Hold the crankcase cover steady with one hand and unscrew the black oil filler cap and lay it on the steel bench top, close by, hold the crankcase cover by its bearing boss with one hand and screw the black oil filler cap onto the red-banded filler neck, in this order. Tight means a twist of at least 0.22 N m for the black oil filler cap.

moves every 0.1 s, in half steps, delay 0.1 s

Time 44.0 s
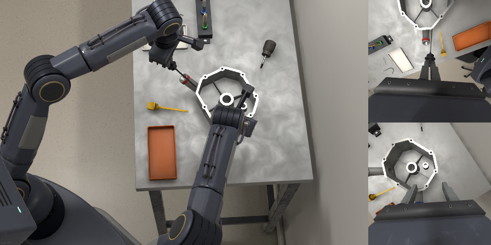C568 R536890410518591538591500457064e505817314 L487871444500600500458500409004e419822407

hold
R496500507500498500497 L498498499500502500500
R490502517500496500494e512510512
R480506532502492501500
R472510546502488501489
R465514561501484498500
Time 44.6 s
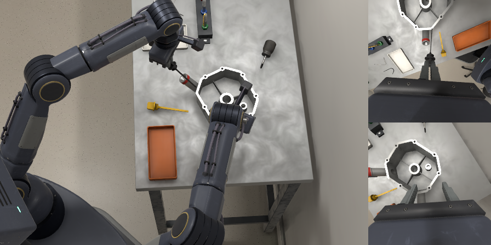C568 R534891414517591539592500460064e507819317 L488871444500600500457500410004e419822407

R464518567501482498500
R476534558500488500500
R492550544500494500500
R503552530
R504544521 L498498499
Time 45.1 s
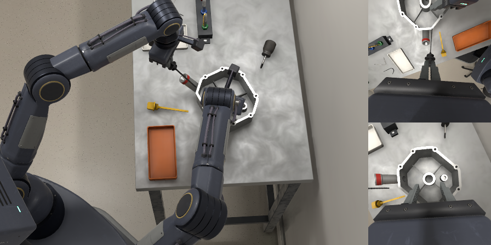C568 R528899428512591540596500471053e509826329 L488871444500600500457500410004e419822407

R504536517
R503532514
R504524509
R501514506
R501506503
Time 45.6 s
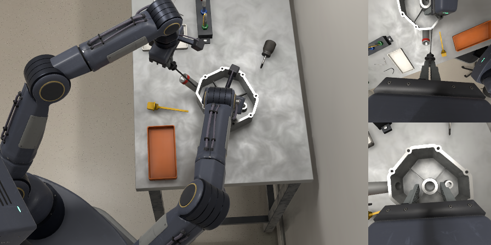C568 R529908433512591540596500471053e510831335 L488871444500600500457500410004e419822407

hold
hold
R499498497500498500473
hold
R498498499
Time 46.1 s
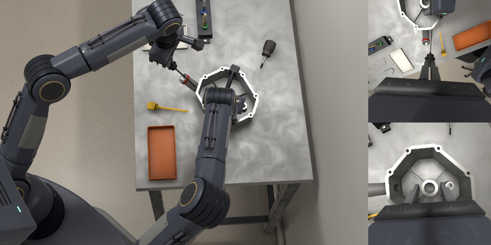C568 R529909433512591540596500471053e511831336 L488871444500600500457500410004e419822407

hold
hold
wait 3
R499498497 L494498499500498500500
R501498494 L489496498500496500500
R505498489 L481494500500492500500
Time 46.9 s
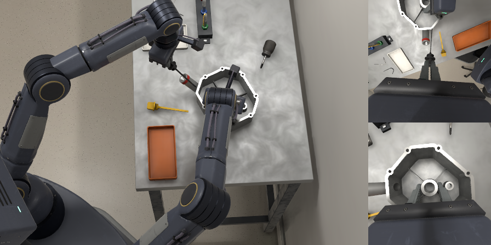C568 R529909433512591540596500472041e511831336 L487871444500600500458500409004e419822407

R509498485 L475490499500488500500
R513498480 L468488499500486500500
R514498478 L463488499500484500500
R515498476 L471496498500486500500
R514498478 L482506498500490500500
